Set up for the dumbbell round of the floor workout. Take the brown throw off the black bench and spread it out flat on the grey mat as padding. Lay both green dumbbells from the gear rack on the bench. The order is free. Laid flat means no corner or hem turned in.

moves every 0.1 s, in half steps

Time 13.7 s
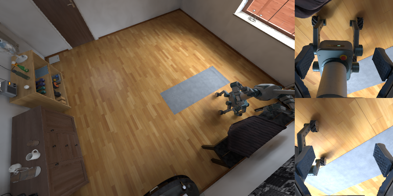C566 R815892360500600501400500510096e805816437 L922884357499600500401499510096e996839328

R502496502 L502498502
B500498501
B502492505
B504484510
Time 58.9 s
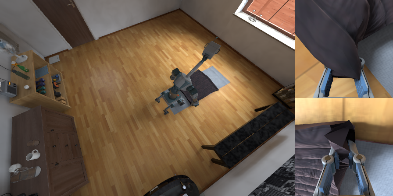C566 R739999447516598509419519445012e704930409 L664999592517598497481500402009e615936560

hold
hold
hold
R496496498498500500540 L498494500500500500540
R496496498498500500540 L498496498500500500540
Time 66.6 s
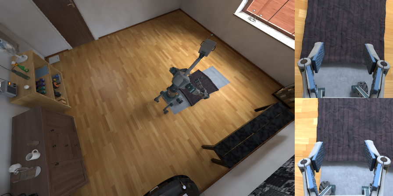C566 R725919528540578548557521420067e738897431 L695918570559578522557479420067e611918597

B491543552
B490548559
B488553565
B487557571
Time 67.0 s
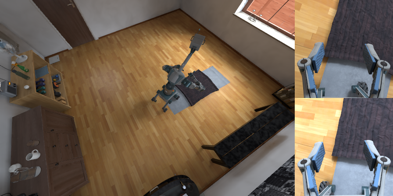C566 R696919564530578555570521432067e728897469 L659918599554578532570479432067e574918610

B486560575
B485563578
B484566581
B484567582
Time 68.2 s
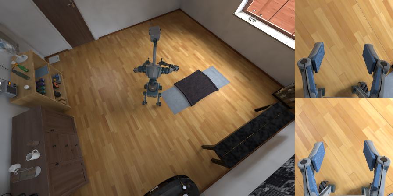C566 R544919638489578561598520492067e630897585 L493918641522578559597479492067e421919595

B490543553
B492537546
B494531538
B496524530
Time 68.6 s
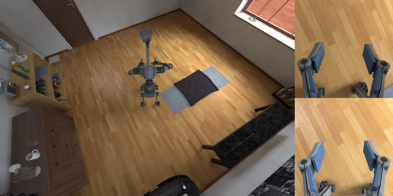C566 R512919639481578560598520505067e602896598 L461918636514577562598479505067e394919580

B497517521
B498510512
B500504505
B505504507
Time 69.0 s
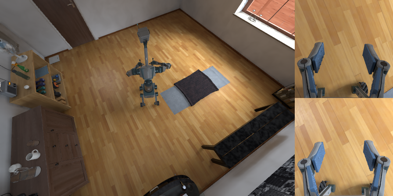C566 R504919639479578559598520508067e593896602 L453918634511577562597479508067e386919574

B511509516
B517515526
B523521536
B529527545
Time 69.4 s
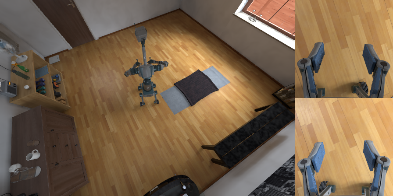C566 R485919647473578557596521517067e579897616 L435918638505578563596480517067e374919572

B534531553
B538535560
B541538567
B544542572
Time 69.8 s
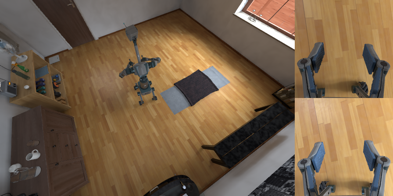C566 R441919659463578551592521535067e541897644 L393918640494578563592479535067e348918564

B547545576
B549547579
B549548582
B549548582
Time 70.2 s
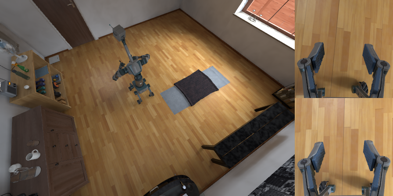C566 R383919661453578541581520555067e485897670 L342918632479578560581479555067e316918548

B549547581
B548546579
B546544575
B543541570
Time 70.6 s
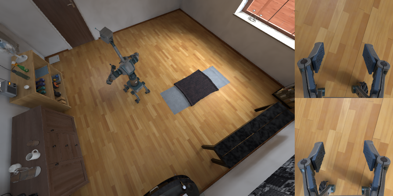C566 R329919650445578529566520572067e425897683 L295918612466578553566479572067e289919524

B540538565
B536534558
B531529551
B526524542
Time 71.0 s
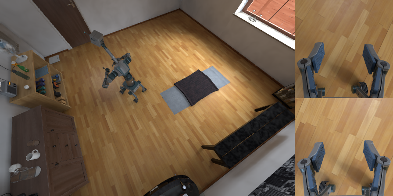C566 R291919634441578519553520582067e379897683 L264918591458578547553479582067e272919503

B521518533
B515513524
B508507514
hold
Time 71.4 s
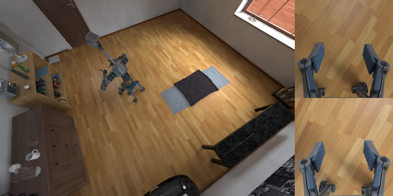C566 R279919627440578516548520585067e359896680 L254918582455577544548479585067e266919493

hold
hold
hold
hold
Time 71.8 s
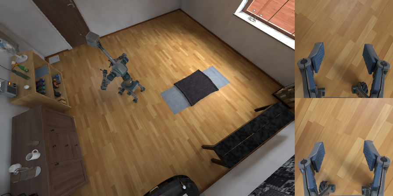C566 R279919628439578515548520585067e359897680 L255918583455578544548479585067e267919493

hold
hold
hold
B502500501
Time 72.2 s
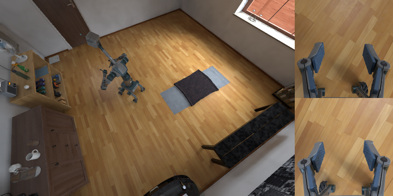C566 R279919627439578515548520585067e359897680 L255918583455578544548479585067e267919493

B505499502
B509498504
B513498507
B517497509
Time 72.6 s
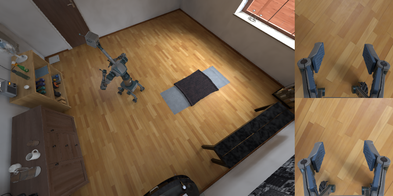C566 R274919628439578514546520586067e354897682 L251918583454577543546479586067e264919493

B521497510
B526496512
B530496514
B533495517
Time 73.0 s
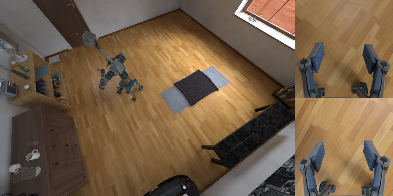C566 R262919631439578512543520588067e341897687 L240918585453577542543479588067e258919496

B537495518
B541494520
B544494521
B547493523
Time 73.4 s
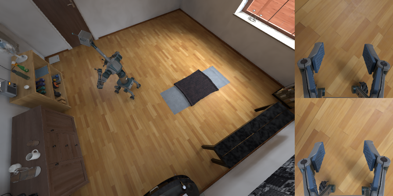C566 R242919635438578508538520590067e318897695 L223918588450578539538479590067e247919499

B550493525
B554493526
B557493527
B559493529
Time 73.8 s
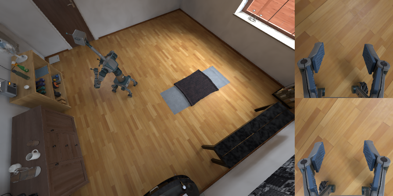C566 R216919637438578503530520593067e288897703 L200918589447578535530479593067e231919502

B561492530
B564492531
B567491533
B569491534
